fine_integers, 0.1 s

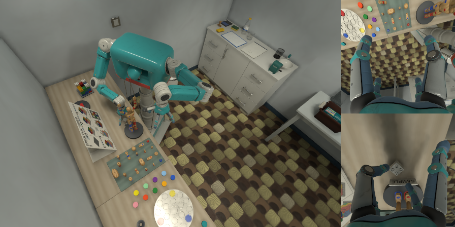R 311 -47 67, 0 0 -100, -19 98 0, 53, tips 0 -33 123, 91 0 113, 0 33 123, -92 0 112. L 431 350 517, 0 0 -100, -1 -100 0, 126, tips 0 73 123, 73 0 123, 0 -73 123, -73 0 123. Base. Camera 887 543 1321, -52 -16 -84, -39 92 7
31084,-4729,6689,-2995,31264,67,5319,0,-3311,12286,9063,0,11332,0,3349,12271,-9179,0,11238,43140,34961,51749,31386,-235,-29,12610,0,7271,12313,7278,0,12309,0,-7277,12310,-7278,0,12309,0,0,0

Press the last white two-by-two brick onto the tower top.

31108,-4745,6083,-2988,31268,74,5218,0,-3120,12288,9546,0,10909,0,3153,12268,-9540,0,10898,43124,34958,51753,31386,-234,-19,12610,0,7273,12312,7281,0,12308,0,-7278,12309,-7280,0,12308,-6,0,3
